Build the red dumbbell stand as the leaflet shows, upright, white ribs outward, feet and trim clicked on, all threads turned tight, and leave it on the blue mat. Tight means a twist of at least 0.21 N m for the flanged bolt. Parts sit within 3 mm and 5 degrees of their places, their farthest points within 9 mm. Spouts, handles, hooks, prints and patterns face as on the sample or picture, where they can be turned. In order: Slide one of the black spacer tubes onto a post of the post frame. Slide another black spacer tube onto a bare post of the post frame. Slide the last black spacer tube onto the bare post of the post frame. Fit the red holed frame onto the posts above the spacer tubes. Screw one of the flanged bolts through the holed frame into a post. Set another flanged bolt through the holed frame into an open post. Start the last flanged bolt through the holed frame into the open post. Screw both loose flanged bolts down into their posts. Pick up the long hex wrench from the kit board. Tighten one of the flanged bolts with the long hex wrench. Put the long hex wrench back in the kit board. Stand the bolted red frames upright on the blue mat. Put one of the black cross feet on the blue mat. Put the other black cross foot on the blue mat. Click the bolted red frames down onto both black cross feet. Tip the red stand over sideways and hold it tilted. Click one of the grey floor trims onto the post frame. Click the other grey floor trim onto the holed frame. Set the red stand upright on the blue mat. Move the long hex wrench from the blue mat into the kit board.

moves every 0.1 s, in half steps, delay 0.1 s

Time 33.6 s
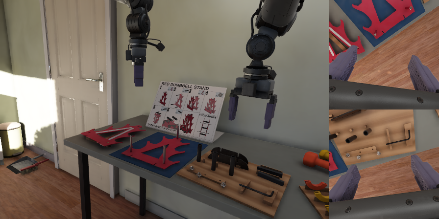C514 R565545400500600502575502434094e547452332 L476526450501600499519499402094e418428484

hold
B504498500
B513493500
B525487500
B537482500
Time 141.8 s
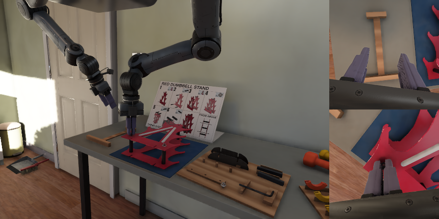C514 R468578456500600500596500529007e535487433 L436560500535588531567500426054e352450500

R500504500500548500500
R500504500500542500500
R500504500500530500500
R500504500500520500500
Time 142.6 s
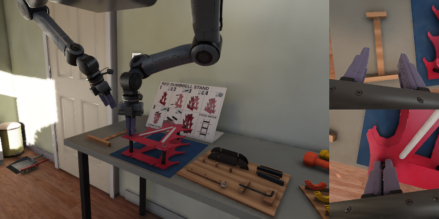C514 R468578456500600500600500491007e534490430 L436560500535588531567500426054e352450500

hold
hold
hold
hold
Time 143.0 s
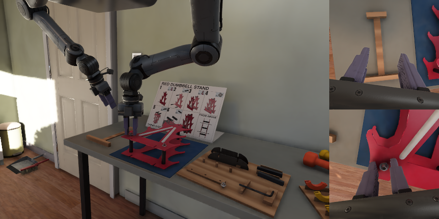C514 R468579456500600500600500490024e534491430 L436560500535589531567500426054e352450500

R500496500
R500488500
R501478502e507486515
R507470496e513474522
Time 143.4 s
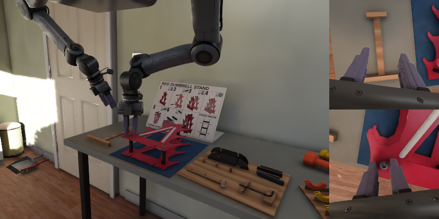C514 R468576456500600500600500490024e535489431 L436560500535589531567500426054e352450500

R514466489e523472519
R534480475498504501500e539484500
R553496461498506501500
R570504449500506500500
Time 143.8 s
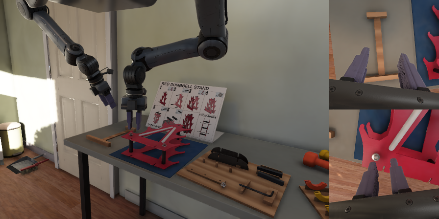C514 R475572451499600500599501488024e544486431 L436560500535588531567500426054e352450500

R578506444500508500500
R583506441500510500500
R582506439500508500500
R582508439499508498500
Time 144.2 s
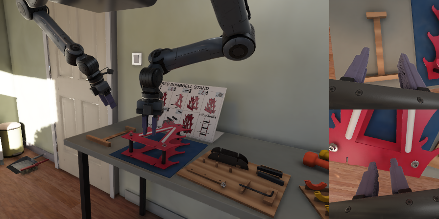C514 R493573438500600500598501482024e562484418 L436560500535588531567500426054e352450500

R582508439499508498500
R583506441500508500500
R582506439498510501500
R582506439500510500500
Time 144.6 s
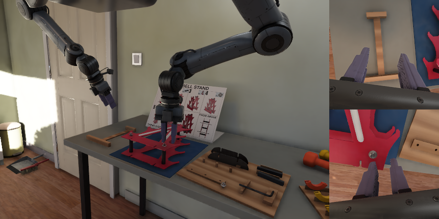C514 R511574425500600500597500475024e578479400 L436560500535588531567500426054e352450500

R582506439500508500500
R582506439500508500500
R583506441500508500500
R582508439501508502500
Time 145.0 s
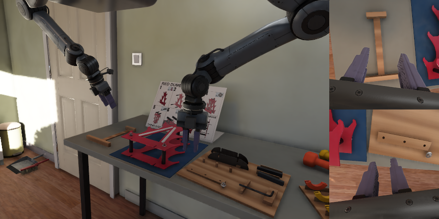C514 R530576411500600500595500469024e589469378 L436560500535588531567500426054e352450500

R583508441501510502500
R576508445500508500500e515450428
R567514453500506500500
R549530466500506500500
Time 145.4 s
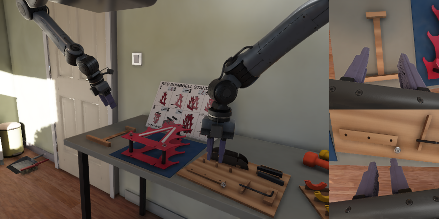C514 R547578399500600500593500463024e592458361 L436560500535588531567500426054e352450500

R529544478
R511540491
R503528498
R500514500
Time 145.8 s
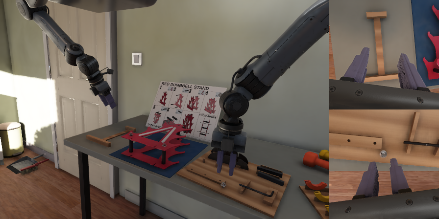C514 R551586396500600500592500462024e591460361 L436560500535588531567500426054e352450500

hold
hold
hold
R501508502
R501520502
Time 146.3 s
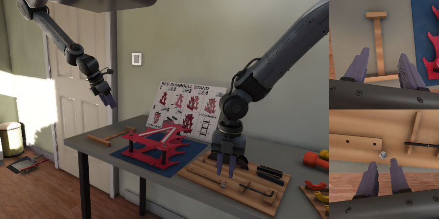C514 R551587396500600500592500462024e591461361 L436560500535588531567500426054e352450500

R500530504
R500536507
R501532506
R500524504
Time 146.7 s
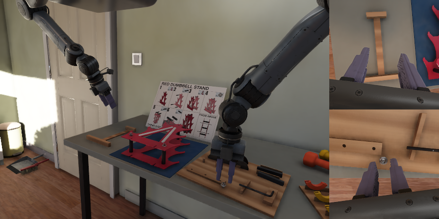C514 R551593397500600500592500462024e590466365 L436560500535588531567500426054e352450500

R500512500
R500504500
hold
R500500500
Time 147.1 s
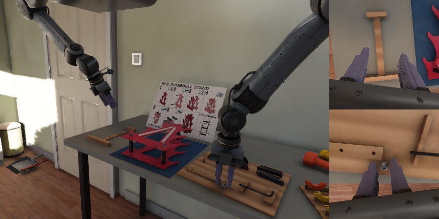C514 R551596398500600500592500462024e589467366 L436560500535588531567500426054e352450500

R500500500500500500476 L500500500500500500464
hold
hold
hold
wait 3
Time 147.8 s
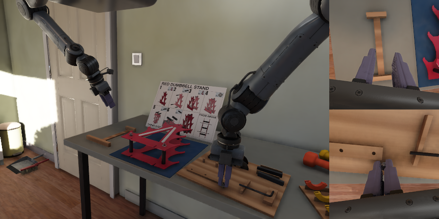C514 R551596398500600500592500462008e589467366 L436560500535588531567500426018e352450500

hold
R500498500 L500500500500498500500
R500488500 L502500496499494498500
R500472500 L505500492493486497500
R499450503 L508500486486470492500
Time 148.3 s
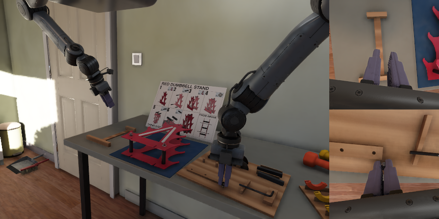C514 R551594398500600500592500462008e590465364 L436560500534589531570498428018e352451500

R498430508500498500500 L512500481478452487500
R494418520500494500500e515458491 L517502474473438486500
R488422538500492500500e513470511 L523502468470428485500
R483446561500490500500e509494541 L526502458467422485500
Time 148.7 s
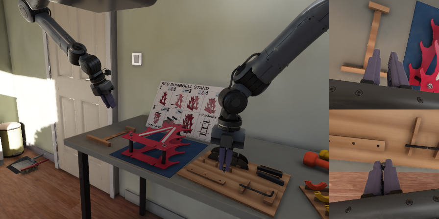C514 R550578401500600500593500464008e593457362 L440560495531591529591481462018e355455501

R475474578500488500500 L528502453467422487500
R469492589500488500500 L530502454469424491500
R470500593498490501500 L530502454470426493500
R471502592497490499500 L529502452474428495500
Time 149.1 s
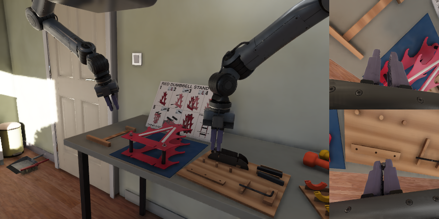C514 R544573418500600500596500473008e592462379 L446560484524594522593471524018e363464503

R472502589500490500500 L529502455475430497500
R472502585500490500500 L527502456477432497500
R473502584500490500500 L525502457480432498500
R473502584502490499500 L525502457481432500500e566566481
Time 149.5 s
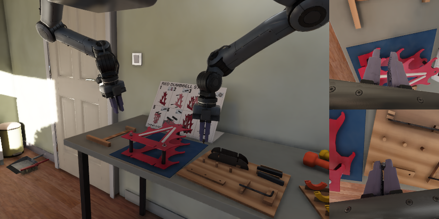C514 R538573438500600500598500480008e587467398 L453560474517597516566477571018e374478501

R473502584502488499500 L528506457480430502500e575568478
R472502589500488500500 L531510458480428502500e581560479
R471502595500490500500 L534514459481424504500e595532506
R468500601500490500500 L534520463483418506500e603506527
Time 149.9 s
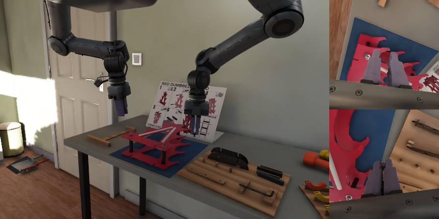C514 R532574457500600500599500488008e578469415 L459562465510599509519490598018e392489498

R469500603500488500500 L534524470485414507500e592492529
R467502604500486500500 L528526476487414506500e578484525
R467502597502488499500 L523522484491426505500e564480525
R472502585502490499500 L517518490493444504500e551482518
